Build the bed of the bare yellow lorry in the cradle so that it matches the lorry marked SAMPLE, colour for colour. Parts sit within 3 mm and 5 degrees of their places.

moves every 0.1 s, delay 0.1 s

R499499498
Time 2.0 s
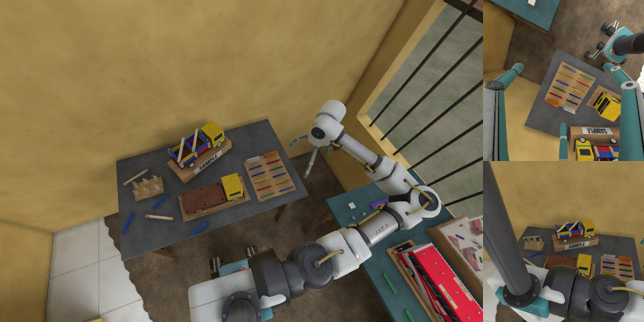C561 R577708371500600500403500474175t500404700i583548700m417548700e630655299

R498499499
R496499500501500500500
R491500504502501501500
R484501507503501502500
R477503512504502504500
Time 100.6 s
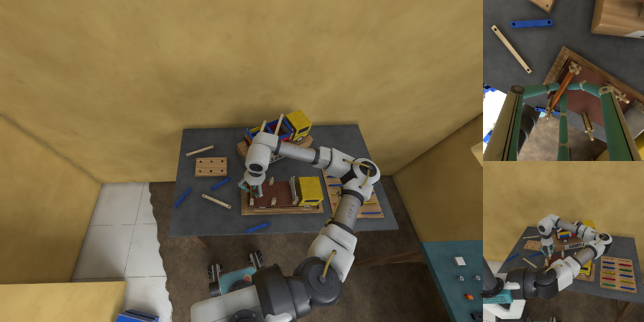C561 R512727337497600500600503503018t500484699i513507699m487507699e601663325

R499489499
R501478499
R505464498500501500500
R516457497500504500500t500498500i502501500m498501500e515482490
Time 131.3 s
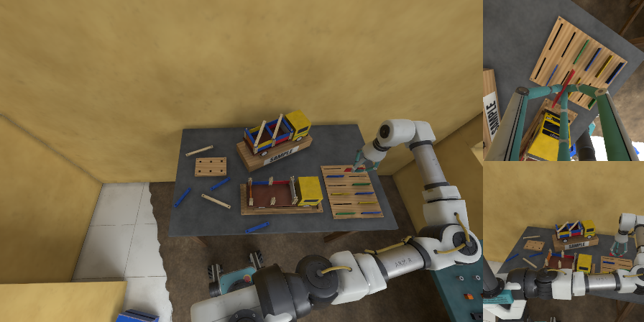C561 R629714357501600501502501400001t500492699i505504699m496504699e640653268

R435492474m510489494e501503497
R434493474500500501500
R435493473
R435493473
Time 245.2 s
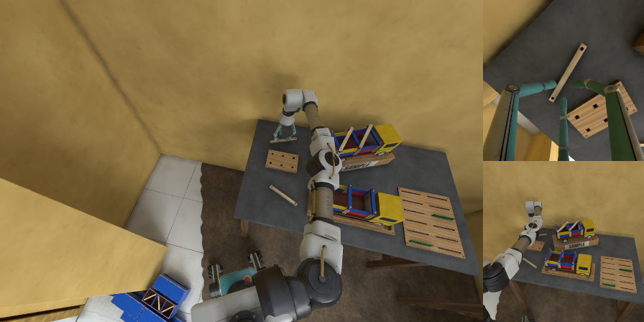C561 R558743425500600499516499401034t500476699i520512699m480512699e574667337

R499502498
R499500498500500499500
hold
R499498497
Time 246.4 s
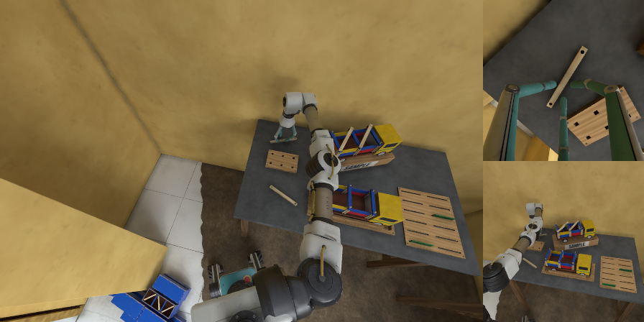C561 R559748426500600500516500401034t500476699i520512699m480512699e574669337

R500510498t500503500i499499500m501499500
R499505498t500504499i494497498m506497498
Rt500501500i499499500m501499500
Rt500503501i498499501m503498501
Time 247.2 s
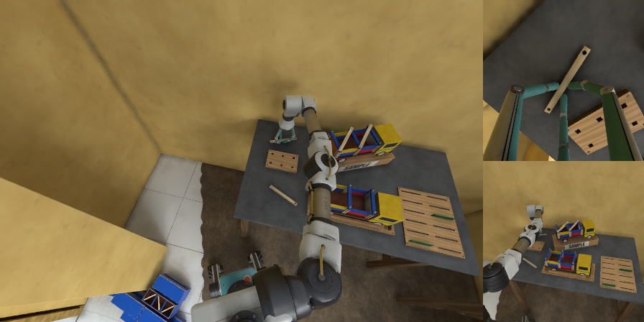C561 R559752426500600500517500401019t500483700i514508700m487508700e572671337

Rt500509497i490494496m510494496
Rt500512496i488492495m513492495
Ri492493496m509493496
R500496496t500512496i493493497m507492496
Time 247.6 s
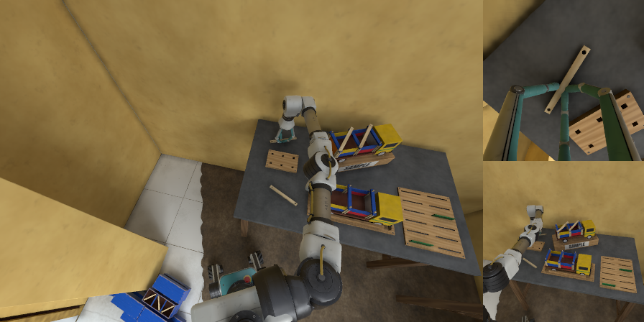C561 R559752426500600500517500401009t500484699i506506697m495506697e573671337

R500490497
R501479491500500500500m506493497
R503468480
R508463464500499501500
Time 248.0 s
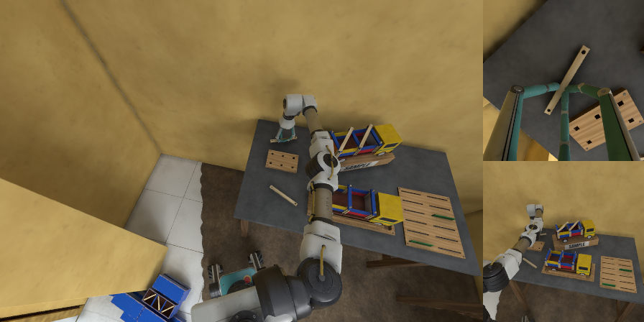C561 R560748425500600500517500401008t500485699i506506697m496506697e574670336

R512463451500498501500
R515466443500496501500
R516468439500495501500
R517470437500494501500
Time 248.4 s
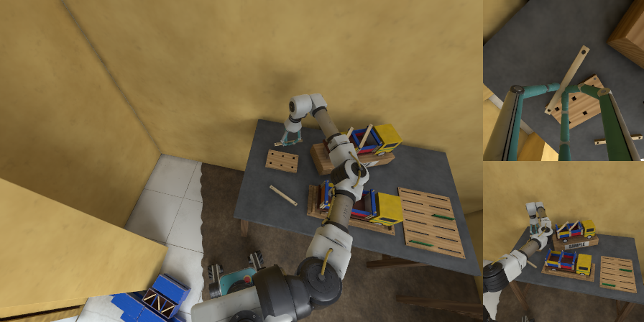C561 R563737409500600501519501402009t500485699i506507697m496507697e596669327

R518472437499494501500
R520474437499493501500
R522474439499493501500
R525475440499493501500
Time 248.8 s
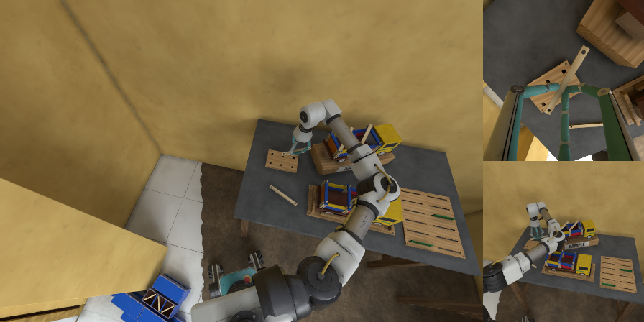C561 R570728389499600502526503404009t500485699i506507697m496507697e614666313

R528475441500493501500
R531475442500493501500
R533474444500493501500
R536474446499494500500
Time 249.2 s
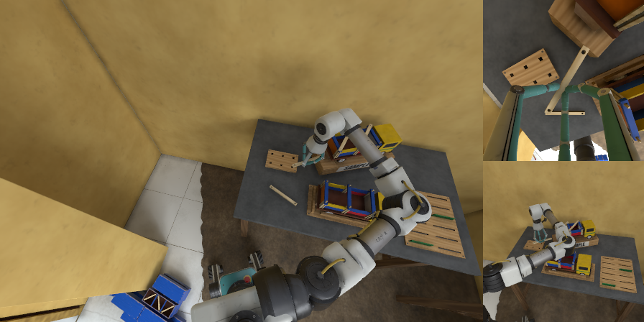C561 R580720369498600503534504406009t500485699i506507697m496507697e628662296

R538475448499494500500
R540476450500493500500
R543475451500493501500e520484437
R545476453500493501500e515486438
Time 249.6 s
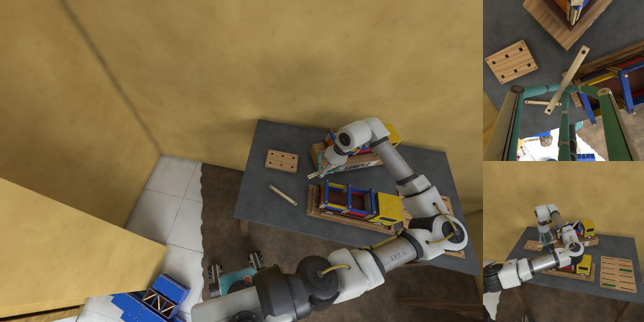C561 R593712352498600504541504409009t500485699i506507697m496507697e638655277

R547477455500494501500e511487438
R549481456500494500500
R551484457500494500500
R551491458500495500500i494492497m505492497
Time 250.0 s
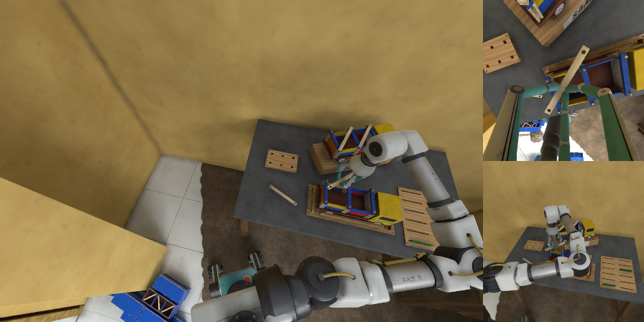C561 R609705337497600504548505412009t500485699i506507697m496507697e642650255

R550500461500496500500
R543511467500497500500e497498454
R532522475
R519525485
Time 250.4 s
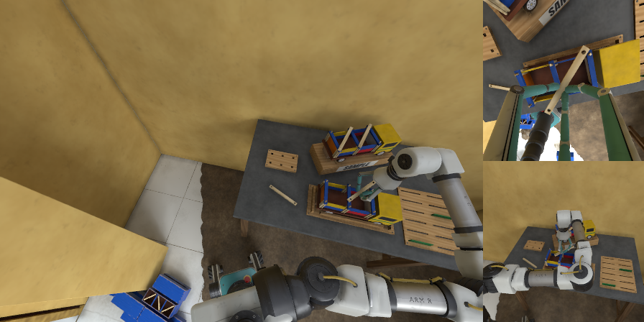C561 R626706325496600504552506415009t500485699i506506697m496507697e642647236

R509522492
R502514497
hold
hold
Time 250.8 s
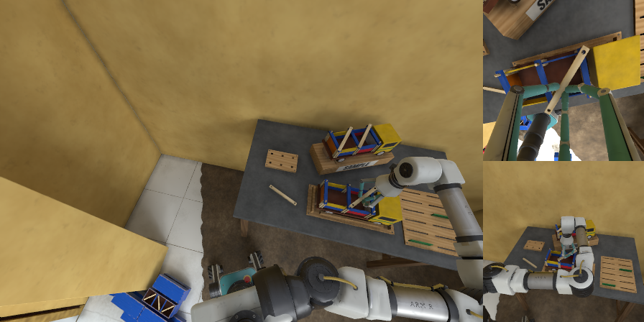C561 R629713323496600504553505415009t500484699i506506697m496507697e641647231

R499499499
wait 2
R499499499501500500500
R498500499502501499500
R498501499502502499500
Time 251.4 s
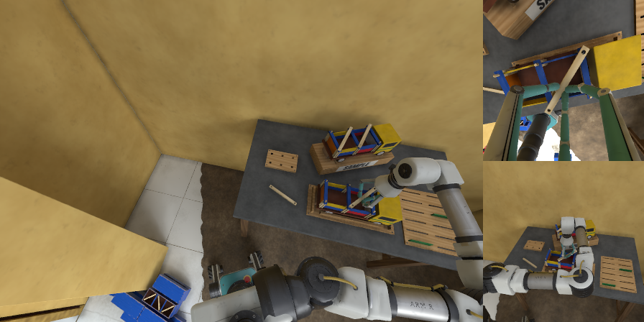C561 R629714323497600504553506415009t500484699i506506697m496507697e641647231

R498501499502502499500
R499502499
R499504499
R499505499
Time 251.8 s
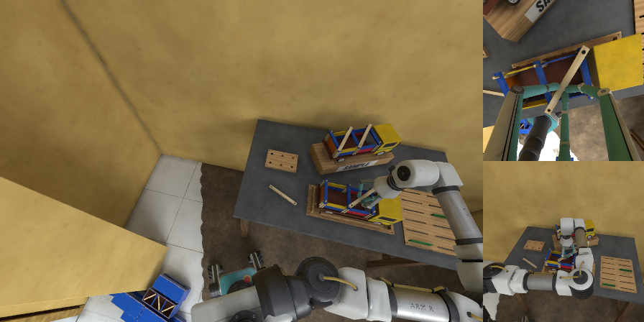C561 R629715323498600507551507414009t500484699i506506697m496507697e641647229

R499505499
R499505499
R499505499
R499504499
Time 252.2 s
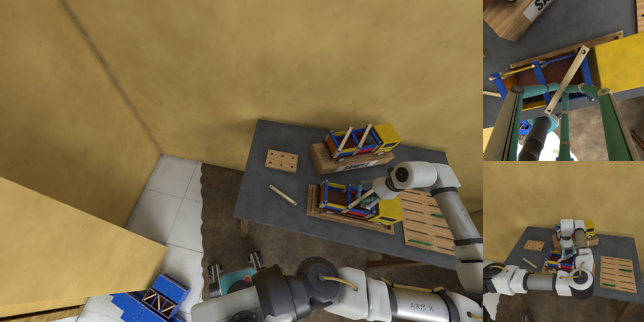C561 R629717323498600507551507414009t500484699i506506697m496507697e641647229

hold
hold
hold
Rt500506499i497496499m502496499
R499499499t500501500i500500501m500500501
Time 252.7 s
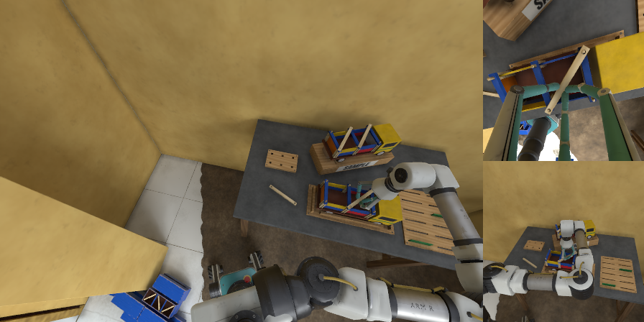C561 R629718323498600507551507414009t500484699i506506697m496507697e641647229

Rt500499500i501500500m499500500
R499499499t500499500i501501500m499501500
Rt500498499i502501499m498501499
Rt500498500i503501500m497501500
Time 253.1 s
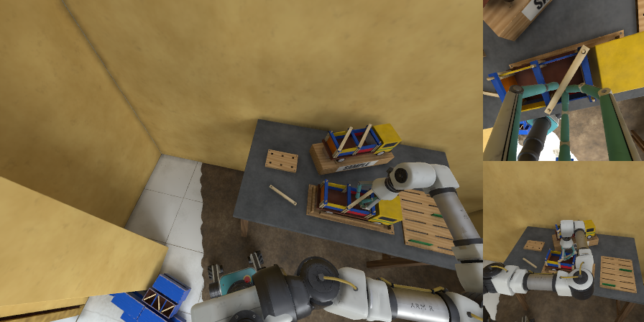C561 R629718323498600507551507414013t500482699i507508697m494508697e641647229

Rt500497500i504501500m496501500
Ri506502501m493502501
R499495499t500499500i506502501m493502501
R499490499i506501502m493501502
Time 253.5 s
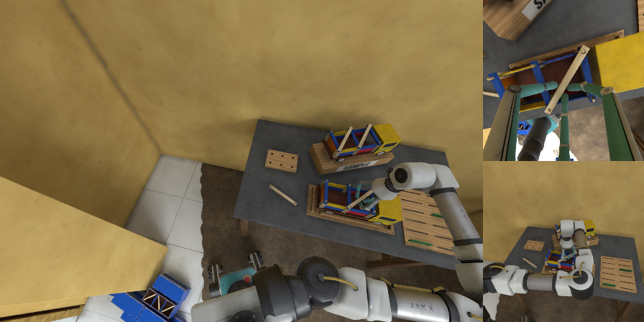C561 R629718323498600507551507414022t500479699i512509698m488509698e641647229

R494482500500501500500
R486474502500502500500i503500501m497500501e501501508
R472473506499506500500t500498500i504502500m496502500e503503516
R457479510499511500500
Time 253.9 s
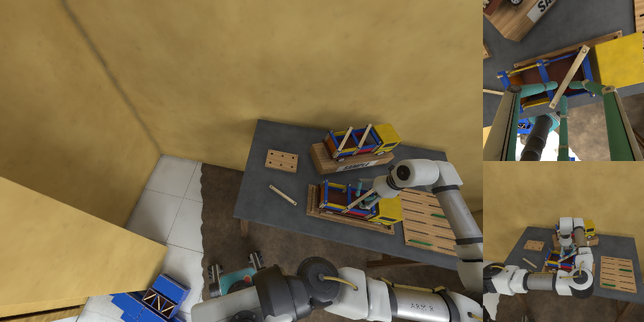C561 R627712323498600507550507414028t500479699i517510699m483510699e641647229

R447488512499516501500t500498500m498501500
R444496513498520501500
R446502512498522501500
R448505512498523501500
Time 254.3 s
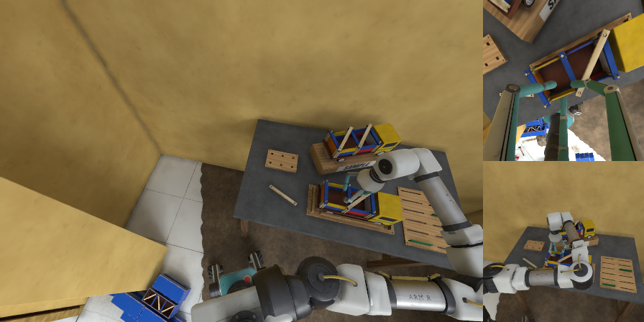C561 R610708327498600505532506406034t500477699i520512699m480512699e642647239

R449508511499523501500
R449509511499523501500
R449510511499523501500
R450511511498523501500
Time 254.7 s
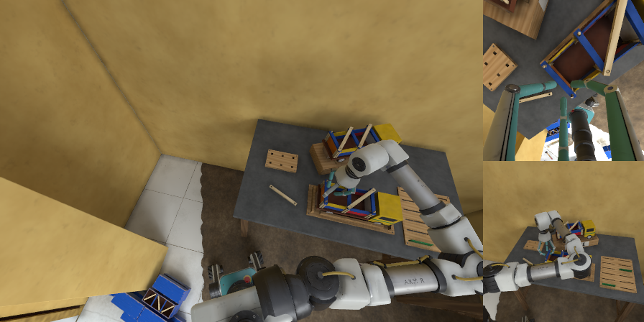C561 R593711331499600504506504400034t500477699i520512699m480512699e642648252

R451512511498523501500
R451514511498523500500
R452517510499523500500
R453520510499523500500
